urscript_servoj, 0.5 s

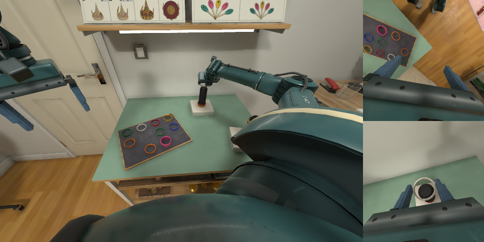R joints 67 75 -69 81 48 -54 -127, 569 -610 1010, 60 -43 -67, -59 -81 0, 58. L joints 109 18 -87 80 -74 102 -115, 478 49 1150, 0 0 -100, 0 100 0, 110. Torso joints 418. Base. Head -38 43. Camera 94 -51 1351, 57 -45 -68, -62 -79 0
servoj([1.1716, 1.3111, -1.2040, 1.4070, 0.8356, -0.9370, -2.2081]) # right
rq_move(121) # right
servoj([1.8977, 0.3105, -1.5102, 1.3966, -1.2873, 1.7781, -2.0156]) # left
rq_move(0) # left
set_torso([0.418])
set_base([0.000, 0.000, 0.0000])
set_head([-0.6677, 0.7506])

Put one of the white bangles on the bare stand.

servoj([1.0907, 1.2903, -1.2311, 1.3798, 0.7745, -0.8489, -2.1255]) # right
rq_move(131) # right
